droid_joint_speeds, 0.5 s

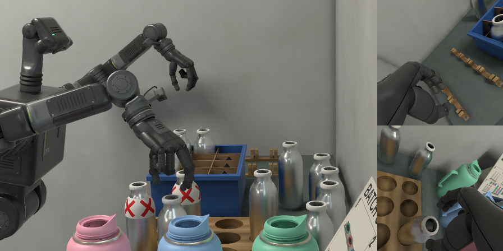R joints 138 70 -112 88 -104 78 -134, 554 -498 995, 0 0 -100, 87 -49 0, 64, tips 15 7 124, 24 86 126, 6 86 125, -10 40 66, -21 40 59. L joints 139 83 -92 99 99 -87 3, 450 440 1054, 0 0 -100, -96 26 0, 26, tips 15 -27 124, 21 -68 126, 4 -67 125, -9 -33 67, -20 -33 62. Torso joints 170. Base. Camera 778 -1748 1384, -14 97 -21, 99 13 -5

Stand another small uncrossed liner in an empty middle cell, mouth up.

[-0.01, 0.01, 0.00, -0.01, -0.01, -0.02, -0.01, 0.38, 0.000, 0.008, 0.000, 0.000, -0.004, 0.000, 0.000, -0.006, 0.000, 0.000, 0.000, 0.000, 0.000, 0.000, 0.000, 0.00, 0.00, 0.00, 0.00, 0.00, 0.00, 0.00, 0.74, 0.000, 0.000, 0.000, 0.000, 0.000, 0.000, 0.000, 0.000, 0.000, 0.000, 0.000, 0.000, 0.000, 0.000, 0.000, 0.000, 0.000, 0.000, 0.000]
